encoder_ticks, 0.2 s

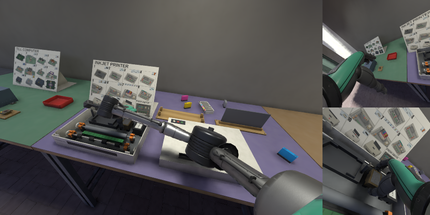R joints 74 9 -65 76 14 -97 82, 643 -29 39, 12 -5 -99, 84 -52 13, 62, tips 16 8 124, 24 85 125, 6 85 125, -10 40 64, -22 40 58. L joints 78 70 -19 104 68 -88 20, 531 395 375, 34 1 -94, -94 -1 -34, 96, tips 15 12 123, 21 -106 124, 4 -106 125, -13 -107 122, -28 -104 102. Torso joints 197. Base. Camera 169 -30 440, 78 -30 -55, -32 -94 6
2889,2148,1310,2909,2208,947,2984,62,16,8,124,24,85,125,6,85,125,-10,40,64,-22,40,58,2931,2845,1833,3236,2825,1048,2278,96,15,12,123,21,-106,124,4,-106,125,-13,-107,122,-28,-104,102,197,0,0,2048

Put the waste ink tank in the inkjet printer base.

2901,2148,1321,2916,2215,932,2973,64,15,9,124,24,86,125,6,91,126,-10,40,66,-22,40,59,2932,2845,1833,3236,2825,1048,2278,96,15,12,123,21,-106,124,4,-106,125,-13,-107,122,-28,-104,102,197,0,0,2048
